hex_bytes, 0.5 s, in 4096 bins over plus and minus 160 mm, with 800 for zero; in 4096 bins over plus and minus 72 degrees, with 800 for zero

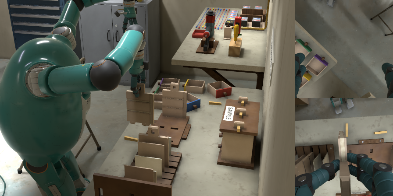R -51 647 1374, 1 100 2, 29 -2 96, 5, tips 0 -12 145, 12 11 146, -12 11 147. L -103 601 2003, 1 100 0, -47 0 88, 126, tips 0 75 145, 12 -74 147, -12 -74 147. Base. Camera 885, -1 44 90, 100 2 0

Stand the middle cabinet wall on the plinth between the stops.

4E5D2BA93800800800FFF800800800800800800800800800800800800800800800000800800800800800800800800800800800800
